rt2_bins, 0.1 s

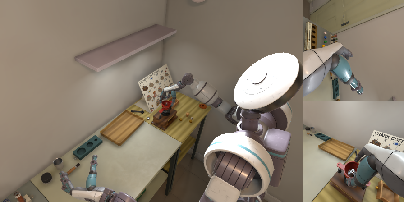R 670 -317 987, -10 38 -92, 97 26 0, 45, tips 21 13 153, 21 101 155, 9 56 78. L 540 543 1251, 88 -47 11, -47 -80 36, 119, tips 21 14 152, 30 -130 154, 6 -130 154. Base. Camera 38 754 2001, 46 -63 -63, -79 -62 4

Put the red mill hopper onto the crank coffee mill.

0 128 128 125 128 128 128 191 128 128 128 128 128 128 128 128 128 128 128 128 128 128 128 0 128 128 128 128 128 128 128 128 128 128 128 128
